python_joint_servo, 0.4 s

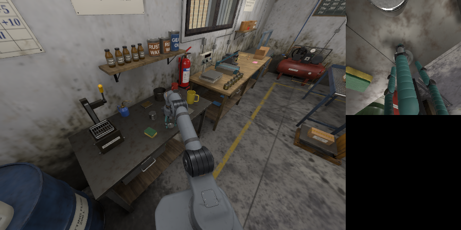R joints 3 -3 70 45 -22 76 -53, 727 -4 827, 0 0 -100, 54 -84 1, 77. Torso joints 749. Base. Head -14 42. Camera 21 148 1590, 72 -18 -67, -24 -97 0
arm.servo_j([0.045, -0.053, 1.228, 0.782, -0.377, 1.329, -0.933])
arm.gripper.move(0.077)
torso.move(0.749)
base.move(0.000, 0.000, 0.000)
head.move(-0.244, 0.735)

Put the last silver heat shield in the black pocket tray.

arm.servo_j([0.045, -0.052, 1.248, 0.786, -0.364, 1.295, -0.922])
